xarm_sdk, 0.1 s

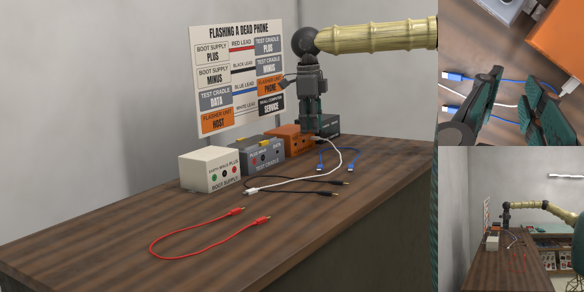R 772 -424 100, -1 -1 -100, 43 -90 1, 32. Base. Camera -106 685 400, 74 -63 -24, -67 -74 -8
arm.set_servo_cartesian([771.8, -424.2, 100.0, 179.6, 0.5, 25.3])
arm.set_gripper_position(243)
base.move(0.0, 0.0, 0.0)

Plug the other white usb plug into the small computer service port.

arm.set_servo_cartesian([759.6, -365.3, 96.5, 179.9, 0.9, 36.8])
